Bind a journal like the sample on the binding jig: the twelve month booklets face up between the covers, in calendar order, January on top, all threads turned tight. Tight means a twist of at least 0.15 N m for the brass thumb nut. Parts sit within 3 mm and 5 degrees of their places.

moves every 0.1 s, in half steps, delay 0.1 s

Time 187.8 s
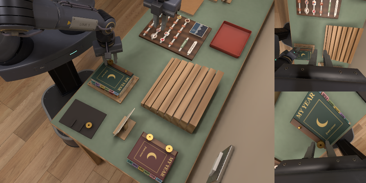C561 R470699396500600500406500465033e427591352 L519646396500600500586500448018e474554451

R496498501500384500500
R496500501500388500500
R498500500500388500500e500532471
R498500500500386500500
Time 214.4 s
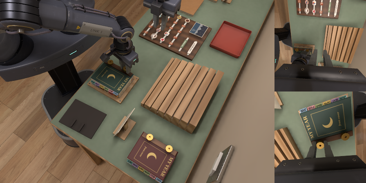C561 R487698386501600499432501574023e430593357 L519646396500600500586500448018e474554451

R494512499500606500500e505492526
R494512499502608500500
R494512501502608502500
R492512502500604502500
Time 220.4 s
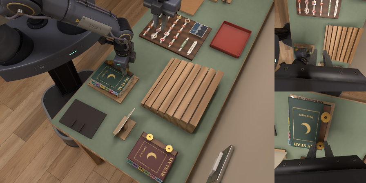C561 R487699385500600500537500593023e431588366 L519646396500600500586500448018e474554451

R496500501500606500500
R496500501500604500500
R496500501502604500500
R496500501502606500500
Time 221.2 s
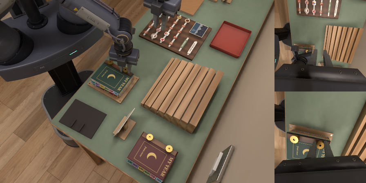C561 R487699385500600500595500468023e431585384 L519646396500600500586500448018e474554451

R498500500500600498500
R498500500500564498500
R498500500500524498500
hold
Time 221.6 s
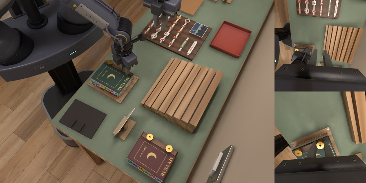C561 R487699385500600499563500422023e431585390 L519646396500600500586500448018e474554451

hold
R498500500500500500510
hold
hold
hold
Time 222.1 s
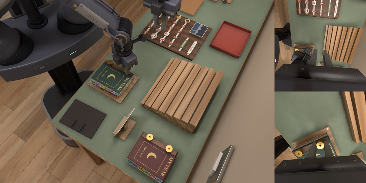C561 R487699385499600499562500422023e431585391 L519646396500600500586500448018e474554451

hold
hold
R498498500500474498500
R498498500500432500500
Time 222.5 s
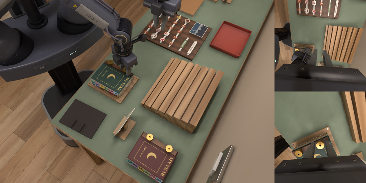C561 R487700385500600499562500422033e431585390 L519646396500600500586500448018e474554451

R498498500500400500500
R498498500500388500500
R496498501500386500500
R496498501500386500500
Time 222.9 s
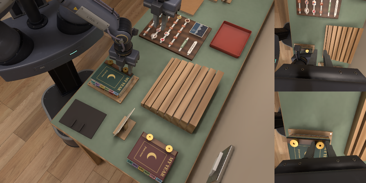C561 R487699385500600499596500472033e431585384 L519646396500600500586500448018e474554451

R498498500500388500500
R498498500500386500500
R498498500500388502500
R498498500500386500500
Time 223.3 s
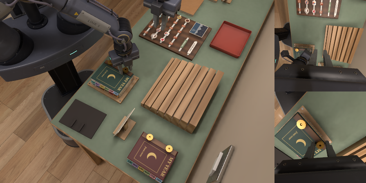C561 R487699385500600500586500551033e431586375 L519646396500600500586500448018e474554451

R498498500500388500500e501516453
R496498501500388500500
R498500498500388500500
R496500501498386500500
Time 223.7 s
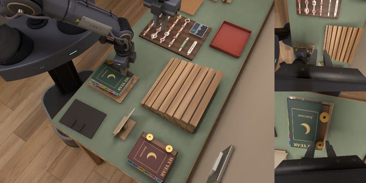C561 R487699385500600500521500598033e431589365 L519646396500600500586500448018e474554451

R498498500498388500500
R496498501500386500500
R498498500500390500500
R496500501500388500500
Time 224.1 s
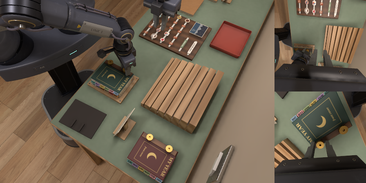C561 R487699385500600500443501582033e431592358 L519646396500600500586500448018e474554451

R498500500500388500500
R498498500500384500500e499530465
R498498500500386500500
R496498501500388500500
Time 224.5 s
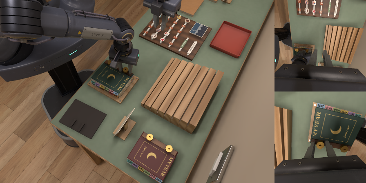C561 R487699385500600500401500514033e430597351 L519646396500600500586500448018e474554451

R498498500500388500500
R498498500500386500500
R498500500500386500500
R496498501500388500500
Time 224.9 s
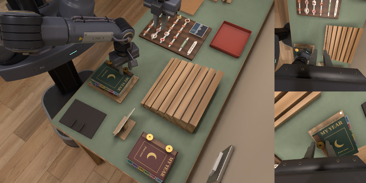C561 R487699385500600500421500438033e430602346 L519646396500600500586500448018e474554451

R498498500500386500500e498526480
R498498500500386500500
R498500500500410500500
R498498500500456498500
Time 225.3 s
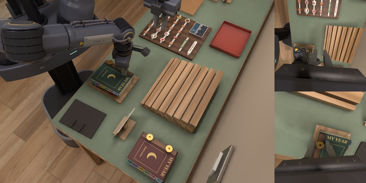C561 R487699385500600500491500400033e430607343 L519646396500600500586500448018e474554451

R496500501500486498500
hold
R498498500500500500468
R498498500
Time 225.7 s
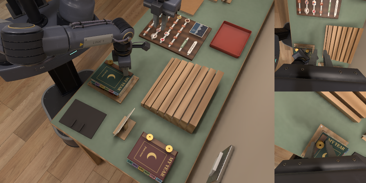C561 R487699385500600500512500401033e430608342 L519646396500600500586500448018e474554451

hold
hold
hold
hold
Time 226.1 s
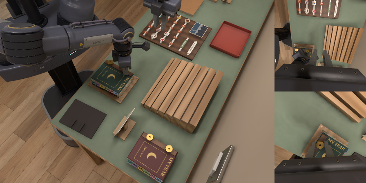C561 R487699385500600500512500401024e430608342 L519646396500600500586500448018e474554451

R498498500500526500500
R498498500500568500500
R498498500500600500500e502486512
R498498500500612500500
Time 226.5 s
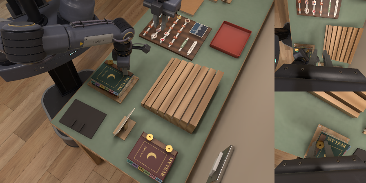C561 R487699385500600500490500400024e430606343 L519646396500600500586500448018e474554451

R498498500500612498500
R498498500500614498500
R496498501500614498500
R498498500500616500500e502482518
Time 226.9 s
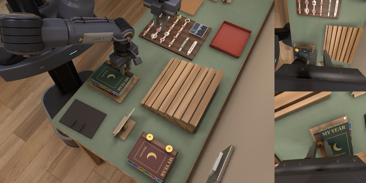C561 R487699385500600500421500438024e430602347 L519646396500600500586500448018e474554451

R498498500500614500500
R498498500500612498500
R498498500500612498500
R498498500500616498500
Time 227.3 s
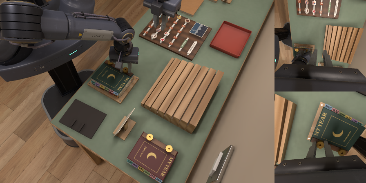C561 R487699385500600500401500515024e431597351 L519646396500600500586500448018e474554451

R498498500500616500500
R498498500500612498500
R498498500500614498500
R498498500500612498500e502484530
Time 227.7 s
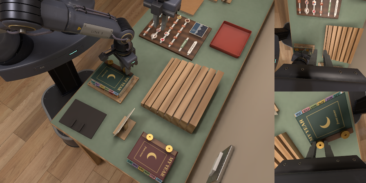C561 R487699385500600500444500583024e431593358 L519646396500600500586500448018e474554451

R498498500500614500500
R498498500500612500500
R498498500500612500500
R498498500500614498500
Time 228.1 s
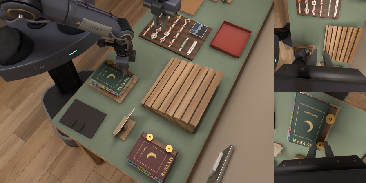C561 R487699385500600500521500598024e431589365 L519646396500600500586500448018e474554451

R498498500500616498500
R496498501500614500500
R496498501500614500500
R498498500500612500500
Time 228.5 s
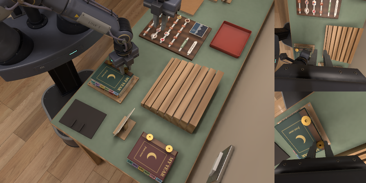C561 R487699385500600500586500551024e431586374 L519646396500600500586500448018e474554451

R498498500500614500500
R498498500500616500500e500498541
R496498501498614500500
R496498501498612500500
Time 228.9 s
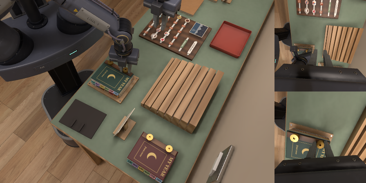C561 R487699385500600500596500472024e431585383 L519646396500600500586500448018e474554451

R498498500500588498500
R498498500500546498500
hold
hold
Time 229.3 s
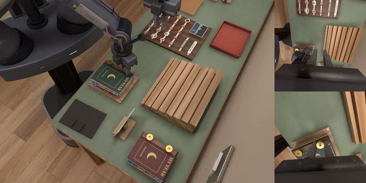C561 R487699385500600500563500422024e431585390 L519646396500600500586500448018e474554451

R498498500500498500510
R498498500500500500509
R498498500500500500500
hold
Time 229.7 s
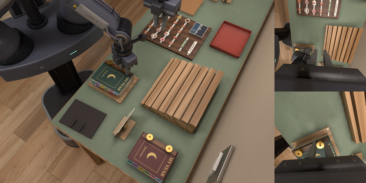C561 R487699385500600500563500422024e431585390 L519646396500600500586500448018e474554451

hold
hold
R496500501500492500500
R496500501500454500500
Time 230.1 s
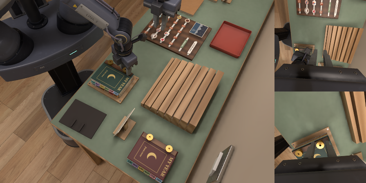C561 R487699385500600500563500422033e431585390 L519646396500600500586500448018e474554451

R496498499500414500500
R498498498500392500500
R498498500500386500500
R498498502500386500500e500506449
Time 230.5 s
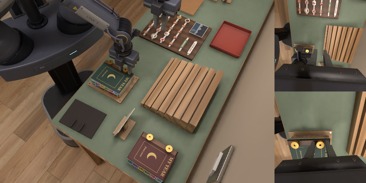C561 R487699385500600500593500462033e431585384 L519646396500600500586500448018e474554451

R498498500500388500500
R498500498500386500500
R498498500500386500500
R496498503500388500500
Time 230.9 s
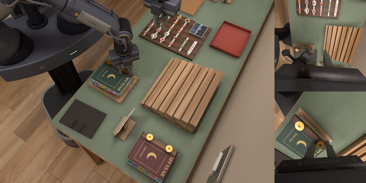C561 R487699385500600500590500543033e431586374 L519646396500600500586500448018e474554451

R496498501500388500500
R496500501500386500500
R498500500500386500500
R498500500500390500500
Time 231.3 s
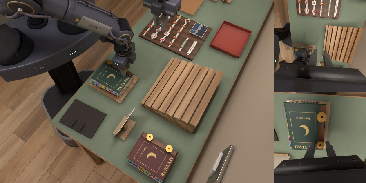C561 R487699385500600500530500595033e431589366 L519646396500600500586500448018e474554451

R498498500500386500500
R496498501498388500500
R498498500498386500500
R498498500500388500500e501526463
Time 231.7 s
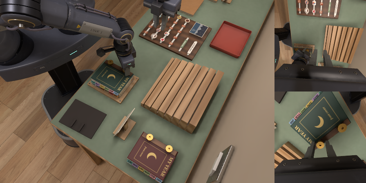C561 R487699385500600500452500588033e431592359 L519646396500600500586500448018e474554452

R498498500500388500500
R496500501500388500500
R496500501500386500500
R498500500500386500500
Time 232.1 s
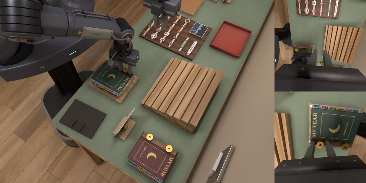C561 R487699385500600500403500526033e431597352 L519646396500600500586500448018e474554451

R498498500500384500500
R498498500500386500500e499528476
R496498501500388500500
R498500500500386500500
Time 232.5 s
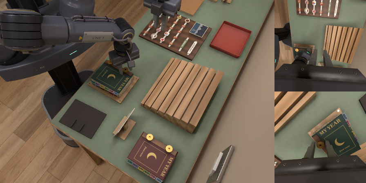C561 R487699385500600500415500447033e430602347 L519646396500600500586500448018e474554451

R498498500500386500500
R496500501500386500500
R498498500500396500500e499524484
R498498500500432500500
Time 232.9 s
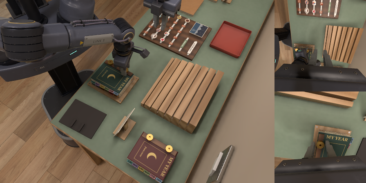C561 R487699385500600500481500402033e430606343 L519646396500600500586500448018e474554451

hold
R498498500500496498500
R496498501500500498467
hold
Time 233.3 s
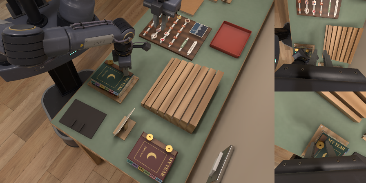C561 R487699385500600500511500401033e430609342 L519646396500600500586500448018e474554451

R498500500
hold
hold
hold
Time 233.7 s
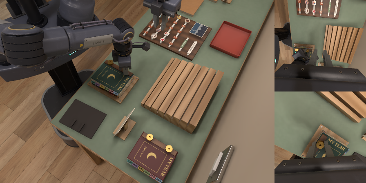C561 R487699385500600500511500401024e430608342 L519646396500600500586500448018e474554451

R496498501500508500500
R496498501500546500500
R496498501500586500500
R498500500500610500500e503484514
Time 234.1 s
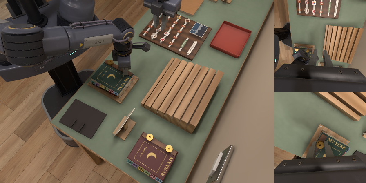C561 R487699385500600500499500400024e430608342 L519646396500600500586500448018e474554451

R498500500500614500500
R498498500500612500500
R498498500500614500500
R498498500500614498500
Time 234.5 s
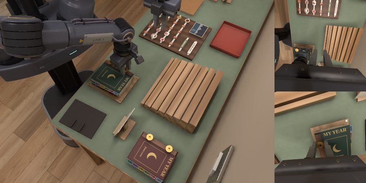C561 R487699385500600500428500431024e430603346 L519646396500600500586500448018e474554451

R498498500500614498500
R498500500500612498500e502484520
R498500500500612498500
R498498500500616498500
